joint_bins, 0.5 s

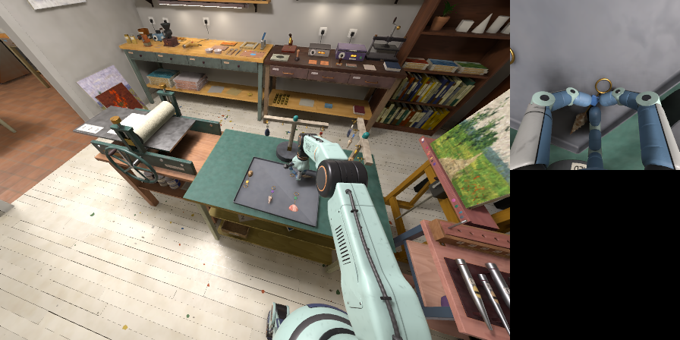R joints -12 75 41 -1 59 7, 672 142 9, 0 -1 -100, 100 10 0, 14, tips 0 -14 132, 13 8 133, -13 8 133. Torso joints 320. Base. Camera 43 229 767, 62 16 -77, 24 -97 0

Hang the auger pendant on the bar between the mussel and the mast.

128 121 134 128 129 128 0 128 136 122 117 121 118 139 122 118 128 128 128 128
